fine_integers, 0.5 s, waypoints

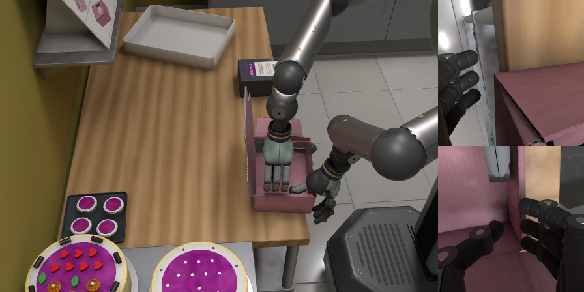R 561 166 923, 4 21 -98, 9 97 22, 16, tips 0 -16 144, 23 17 146, 0 17 146, -23 17 146. L 475 184 820, 40 10 -91, 91 -14 38, 66, tips 0 43 145, 23 -41 147, 0 -41 147, -23 -40 146. Base. Camera 736 1036 1992, -2 -69 -73, -100 5 -2
56149,16649,92262,1435,30927,3363,1567,0,-1633,14351,2303,1654,14621,0,1704,14579,-2303,1661,14614,47504,18407,82048,21732,19174,5535,6639,0,4281,14475,2303,-4112,14662,0,-4127,14667,-2303,-4048,14636,0,0,0

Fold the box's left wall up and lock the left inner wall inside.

56255,16560,91835,1448,30948,3352,1833,0,-1894,14478,2303,1717,14660,0,1677,14619,-2303,1719,14653,47568,18659,81189,22015,19233,5357,6428,0,3993,14550,2303,-4156,14659,0,-4173,14668,-2303,-4084,14639,39,-14,3
